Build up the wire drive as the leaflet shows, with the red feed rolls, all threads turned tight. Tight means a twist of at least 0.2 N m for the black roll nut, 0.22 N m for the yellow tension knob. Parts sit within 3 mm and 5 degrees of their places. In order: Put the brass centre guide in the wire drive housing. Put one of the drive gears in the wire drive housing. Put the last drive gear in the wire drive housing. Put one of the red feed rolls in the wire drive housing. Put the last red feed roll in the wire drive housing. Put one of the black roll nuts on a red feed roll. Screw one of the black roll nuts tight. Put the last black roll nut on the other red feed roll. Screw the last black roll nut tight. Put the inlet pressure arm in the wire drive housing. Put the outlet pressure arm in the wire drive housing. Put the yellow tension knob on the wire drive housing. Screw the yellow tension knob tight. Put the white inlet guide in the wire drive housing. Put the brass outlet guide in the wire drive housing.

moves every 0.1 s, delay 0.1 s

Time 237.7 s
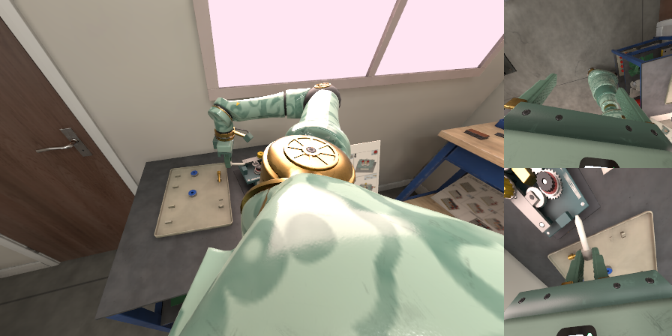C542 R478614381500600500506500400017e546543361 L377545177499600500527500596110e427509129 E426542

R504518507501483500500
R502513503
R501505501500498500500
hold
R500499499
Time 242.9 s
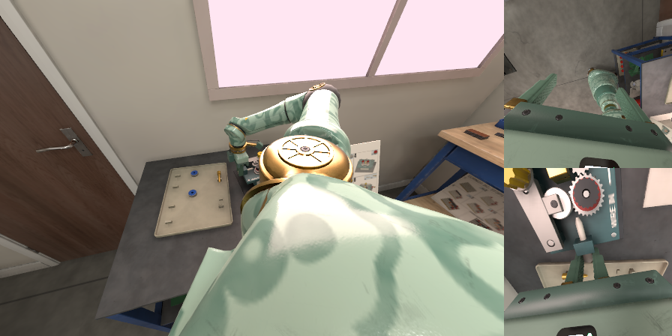C542 R488632387501600500536500407017e546543362 L377545177499600500527500596110e428508129 E426542

hold
R505502502
hold
R505502502500501500510
hold
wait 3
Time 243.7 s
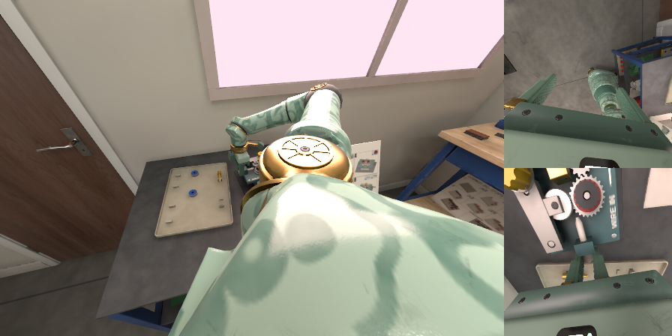C542 R489632388500600500536500407017e547543361 L377545177499600500527500596110e428508129 E426542

hold
hold
hold
hold
hold
R505491503
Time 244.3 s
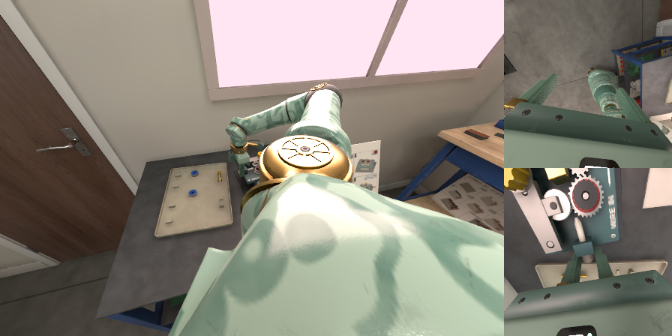C542 R489633387500600500536500407026e547543362 L377545177499600500527500596110e428508130 E426542

R505479504500500499503
R501465505500494499500
R495456507501486500500
R482469508500473500500
R472487512500463499500
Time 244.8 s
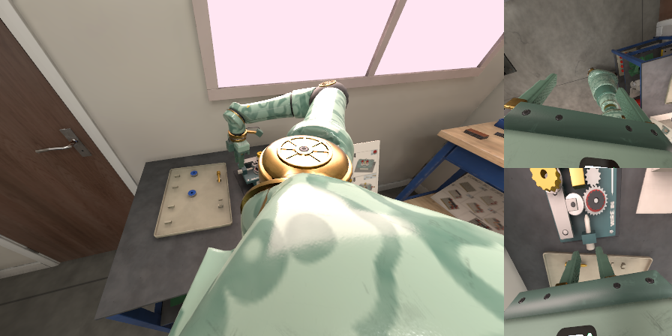C542 R486618390500600500549501413029e549542360 L377545177499600500527500596110e427508130 E426542

R467501514500458499500
R469507514500457500500
R470511513500456501500
R470515513501456501500
R470522513501459500500
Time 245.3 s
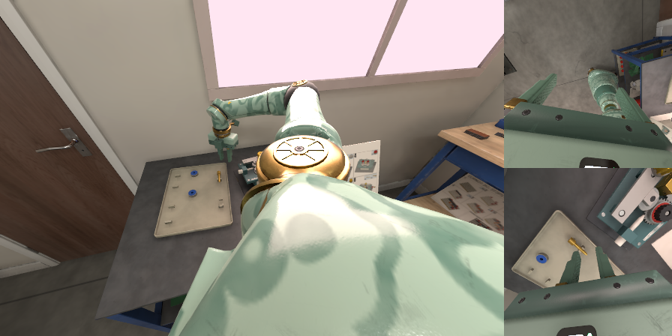C542 R471621397500600500596500472029e533543365 L377545177499600500527500596110e428508129 E426542

R473528512501463500500e463508504
R483528507500475500500
R493522504501489501500
R500514501501497501500
hold
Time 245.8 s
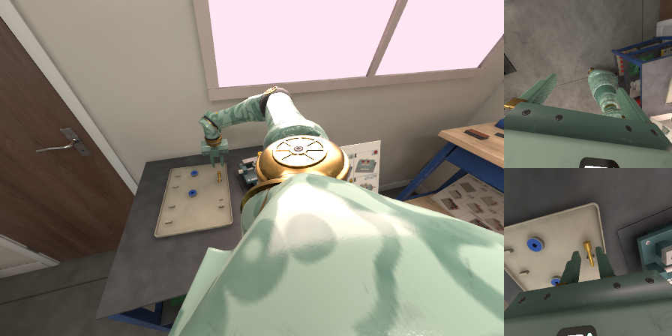C542 R461634401500600500598500517029e517547367 L377545177499600500527500596110e428508129 E426542

hold
hold
R499507500
R498515501
R498521500499500499500
R499521500
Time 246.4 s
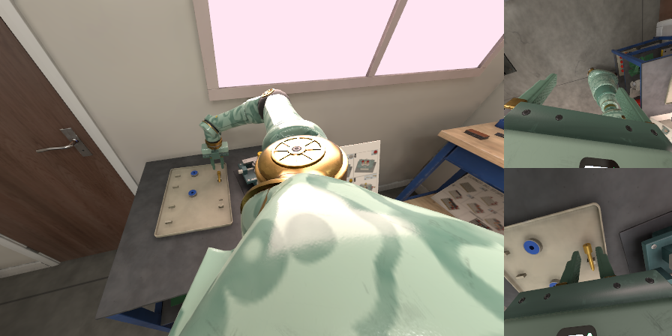C542 R461637401500600501598500518029e515549367 L377545177499600500527500596110e428508129 E426542

R500517500
R501512500
R500506500
R500502500
hold
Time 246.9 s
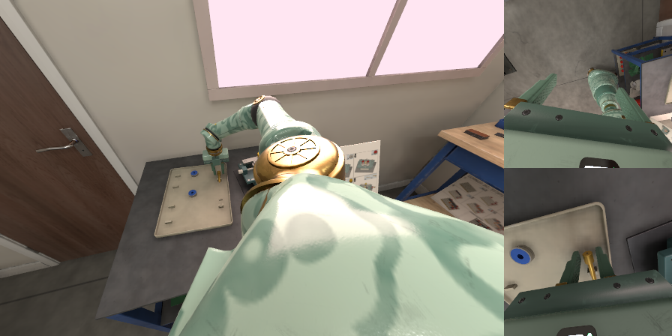C542 R461645401501600500598499518029e511552366 L377545177499600500527500596110e428508129 E426542

hold
R501499500500500500471
hold
hold
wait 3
R500487500
